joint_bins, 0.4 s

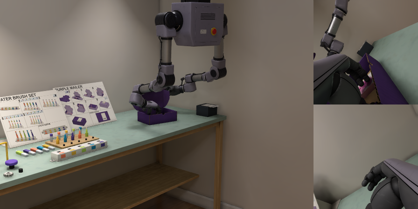R joints 1 9 79 90 -43 -9, 500 -135 169, 16 94 -29, 98 -18 -1, 48, tips 15 15 124, 23 78 125, 5 78 125, -14 78 122, -35 78 109. L joints -4 -2 79 61 -79 -120, 333 66 49, 22 -41 -88, 19 91 -38, 43, tips 16 -20 124, 23 -78 125, 5 -78 125, -14 -78 122, -35 -79 110. Torso joints 751. Base. Camera -1883 1851 693, 76 -62 -19, -63 -78 0

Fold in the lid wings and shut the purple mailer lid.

128 136 91 197 126 66 127 128 128 128 128 128 128 128 128 128 128 128 128 128 128 128 128 128 128 128 128 128 151 127 130 128 128 128 128 128 128 128 128 128 128 128 128 128 128 128 128 128
